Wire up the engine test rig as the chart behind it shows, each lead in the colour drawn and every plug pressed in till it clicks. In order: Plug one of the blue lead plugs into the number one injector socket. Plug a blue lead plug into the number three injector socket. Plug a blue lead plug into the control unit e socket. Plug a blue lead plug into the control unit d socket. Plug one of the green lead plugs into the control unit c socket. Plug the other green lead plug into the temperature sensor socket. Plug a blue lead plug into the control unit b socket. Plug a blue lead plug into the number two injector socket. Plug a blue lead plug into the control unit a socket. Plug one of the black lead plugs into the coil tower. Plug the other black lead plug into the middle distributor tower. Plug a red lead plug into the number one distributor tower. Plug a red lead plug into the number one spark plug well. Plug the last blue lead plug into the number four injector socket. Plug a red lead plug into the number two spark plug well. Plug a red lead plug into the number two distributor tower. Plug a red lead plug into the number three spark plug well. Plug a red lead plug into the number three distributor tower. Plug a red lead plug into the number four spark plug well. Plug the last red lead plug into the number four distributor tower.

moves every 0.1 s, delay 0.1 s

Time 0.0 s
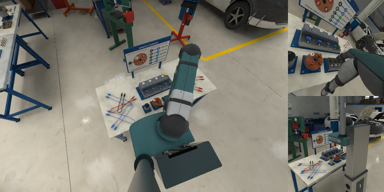C562 R551717347499600500530500595096t515488623i521606624m504606625e559587358 E483562

hold
Rm500498500
Ri498500500m500481499
Ri496500500m500456485
Ri495500500m501445462
Rm502459456
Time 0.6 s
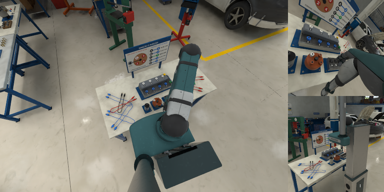C562 R551717347499600500530500595086t515488623i518605624m504572617e559587358 E483562

Ri498500500m502482469
Rm501496487
Rm500499493
Rt500501500i499499500m500500495
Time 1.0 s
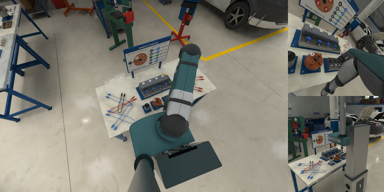C562 R551717347499600500530500595072t515488623i516605624m506544579e559587358 E483562

R513495508501506501500t500511501i499489501
R533487521503514502500t500514501
R550479524504521503500t500515501i500486501
R557476516505524504500t500513500i501487500
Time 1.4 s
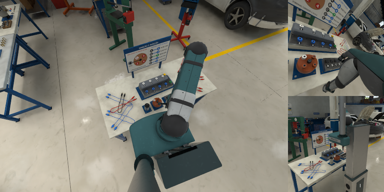C562 R560714352498600503542498591055t515499624i515595625m506544574e564582355 E483562

R559475506506525503500t500513500i501487500
R559474499506525503500t500513500i500488500
R559473493507525503500t500512500i500488500
R558473487507525502500t500510500i500488500
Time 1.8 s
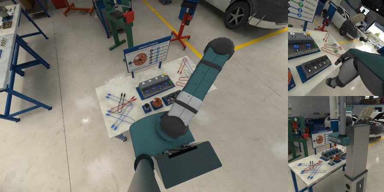C562 R586702354494599514574494567028t515517624i515576625m506544574e579565337 E483562

R557472482508525502500t500509500i500495500
R555471478508525502500t500502500i500495500
R553470474508524501500t500503500
R552468472509524501500t500503499i500495499
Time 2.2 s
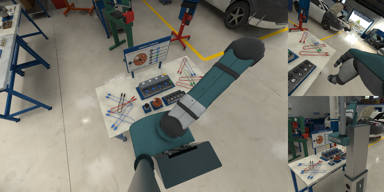C562 R605692349497597526591492541018t515523625i516570625m506544574e584557325 E483562

R550466470510524501500t501513497i501487497m500500498
R548465469511524501500t500504499i500496499m500499500
R547464469511523500500t501509498i501492498m500500498
R547463470512522499500t499494502i499507502m500500501
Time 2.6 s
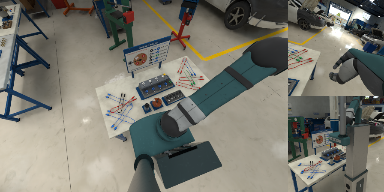C562 R625678338506592539599490507006t516531623i516561624m506543573e584547308 E483562

R537471476509517499500
R519486487
R506497496501502500500
hold
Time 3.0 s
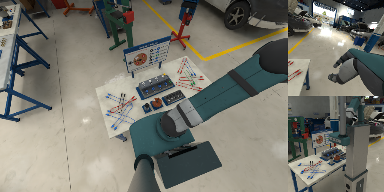C562 R637668331515587546599490487014t515526625i515567626m506544574e581541299 E483562

hold
R500501498
R499504499e500504500
R499509500e500509500
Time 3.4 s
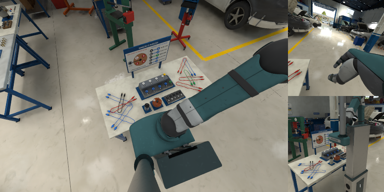C562 R637668331515587546599490487015t515526625i515567626m506544574e581541299 E483562

R500514500e499514500
R500517500e499517500
R500521500500500500500e500521500
R500524500e502524501
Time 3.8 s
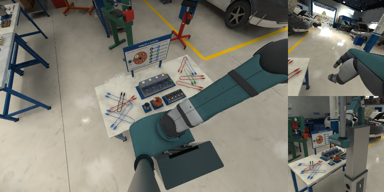C562 R637668331515587546599490487015t515526625i515567626m506544574e581540299 E483562

R500528500e506527502
R500525500e504524502
R500522500e501522501
R500520500e499521500
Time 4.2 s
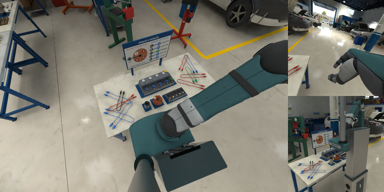C562 R637670331515587546599490487015t515526625i515567626m506544574e583543299 E483562

R500522500e500522500
R500521500e499521499
R500521500e499522500
R500522500e500522500
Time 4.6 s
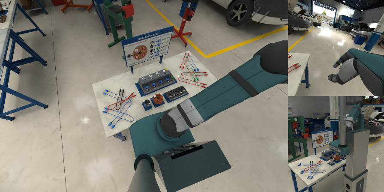C562 R637670331515587546599490487015t515526625i515567626m506544574e583543299 E483562

R500522500e500522500
R500522500e500522500
R500521500e500521500
R500521500e500521500
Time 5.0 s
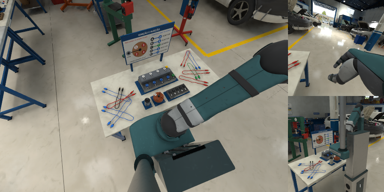C562 R637670331515587546599490487015t515526625i515567626m506544574e583542299 E483562

R500520500e499521500
R500522500e500522500
R500521500e500521500
R500521500e499521500
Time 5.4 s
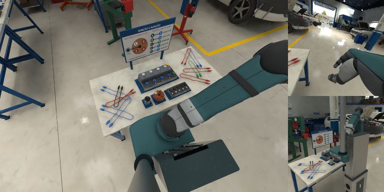C562 R637670331515587546599490487015t515526625i515567626m506544574e583543299 E483562

R500521500e499521500
R499522500e500522500
R500522500e500522500
R500522500e500522500
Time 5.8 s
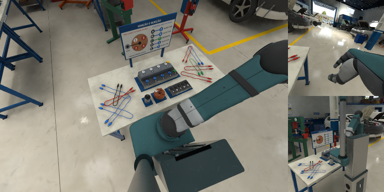C562 R637670331515587546599490487015t515526625i515567626m506544574e583543299 E483562

R500522500e500522500
R500521500e500521500
R500520500e500521500
R500520500e500521500
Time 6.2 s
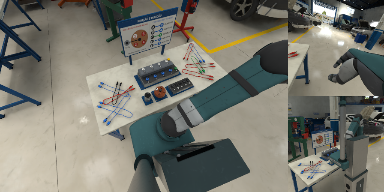C562 R637670331515587546599490487015t515526625i515567626m506544574e583543299 E483562

R500521500e500521500
R500521500e499521499
R500518500e496519498
R500513500e494515497
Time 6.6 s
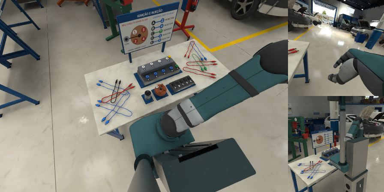C562 R637669331515587546599490487015t515526625i515567626m506544574e582542299 E483562

R500508500e496510498
R500505500e499505500
hold
hold
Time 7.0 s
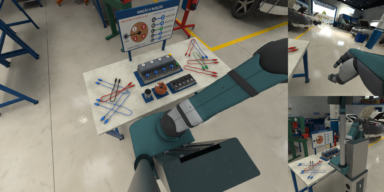C562 R637668331515587546599490487015t515526625i515567626m506544574e581541299 E483562

hold
hold
B500500502
B500500506
B500500512
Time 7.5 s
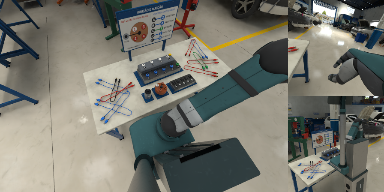C562 R637668331515587546599490487015t515526625i515567626m506544574e581541299 E483562

B500500518
B500500524
R499500500 B500500530
B500500536
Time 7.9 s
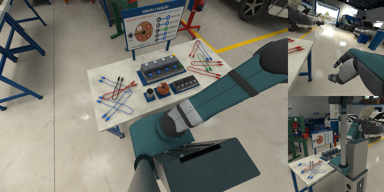C562 R637668331515587546599490487015t515526625i515567626m506544574e581541298 E483562

B500500541
B500500546
B500500551
B500500556
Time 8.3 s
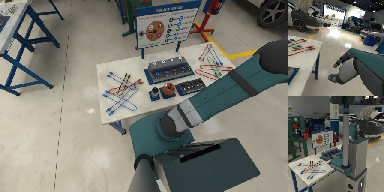C562 R637668331515587546599490487015t515526625i515567626m506544574e581541299 E483562

B500500560
R500500501 B500500565
B500500569
B500500572
